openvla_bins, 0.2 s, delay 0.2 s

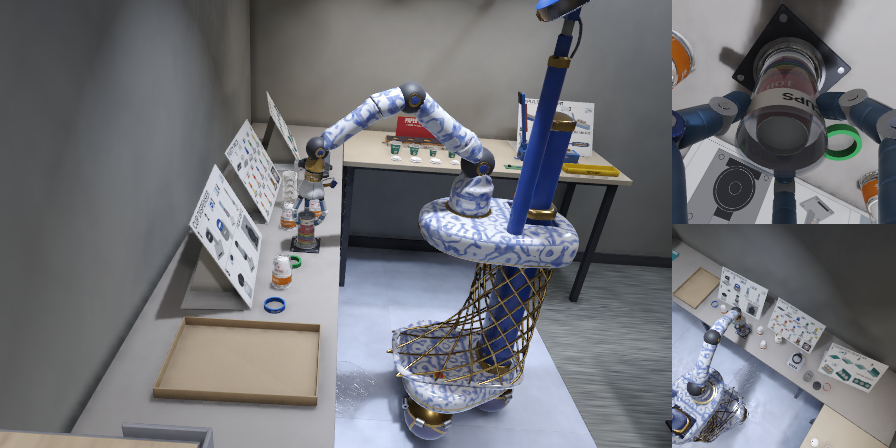R -97 -18 1681, -16 86 49, 13 51 -85, 53, tips 0 -34 146, 29 17 146, -31 18 146. Base. Camera 877, 7 -88 -46

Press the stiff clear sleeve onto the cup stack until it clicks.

128 132 130 128 128 128 68 128 128 128 129 128 128 128 129 128 128 128 128
